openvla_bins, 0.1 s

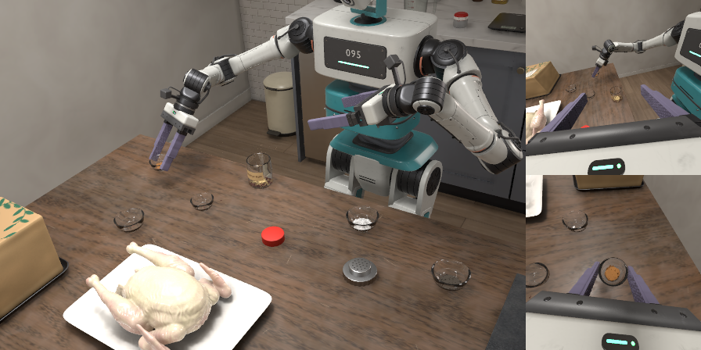R -304 -40 1610, -44 89 14, -57 -40 72, 65. L 162 -147 1293, -67 5 74, 65 -45 61, 128. Base. Camera 892, -10 -83 -55

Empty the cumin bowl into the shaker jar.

139 114 117 128 132 121 117 128 128 128 128 128 128 255 128 128 128
